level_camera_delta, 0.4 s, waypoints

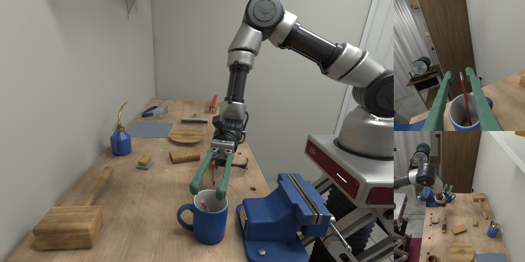R 29 258 346, -29 10 -95, -96 1 29, 34. Camera 413, 1 37 93, 100 -2 0

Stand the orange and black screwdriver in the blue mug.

R516473603509498499500
